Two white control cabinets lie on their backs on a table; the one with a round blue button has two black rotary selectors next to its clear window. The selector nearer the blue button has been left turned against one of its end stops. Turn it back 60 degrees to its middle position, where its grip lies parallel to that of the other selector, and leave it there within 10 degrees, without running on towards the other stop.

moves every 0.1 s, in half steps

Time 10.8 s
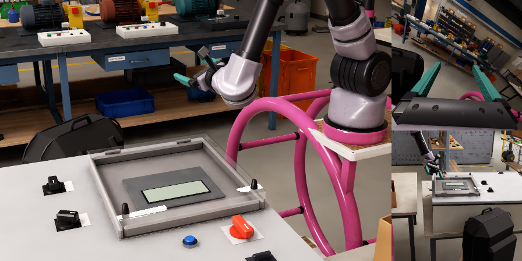C523 R493593602453507588579459545080e564502565

R501498502
R498496493490498508500
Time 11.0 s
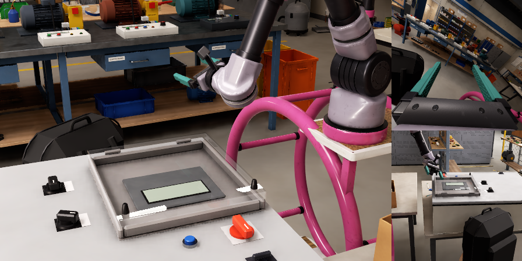C523 R493593602453507588579460546080e564502565

R490496481476496523500
R483494469460494535500
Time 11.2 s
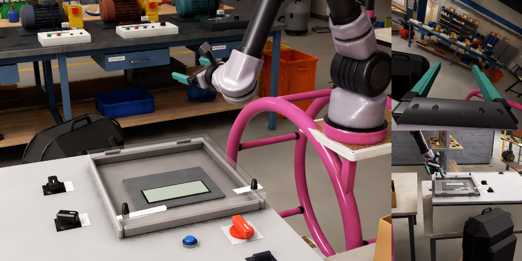C523 R491592599450512586582473551080e565501567

R478492459448494542500
R479492455440498546500
